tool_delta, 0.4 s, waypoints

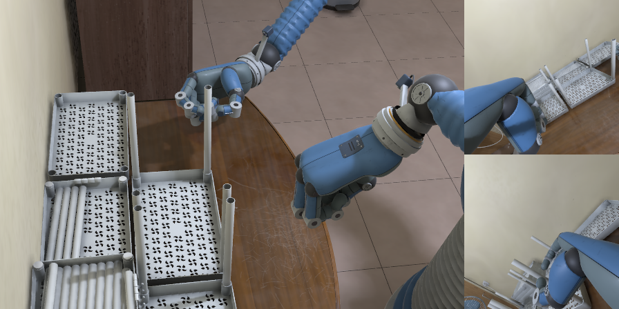R -12 1098 1372, 0 0 -100, -100 4 0, 11, tips 30 48 176, 32 101 178, 11 70 118, -18 65 105. L 204 983 944, 0 100 0, 99 0 15, 0, tips 37 -70 129, 32 -76 198, 10 -70 120, -18 -65 106. Camera 1978, 2 67 75, 100 -4 0

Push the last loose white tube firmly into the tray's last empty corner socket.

R604472499501500502501t500500500i500500500m500500501r500500500 L500500500501500501500t501499500i500500500m500500500r500500500
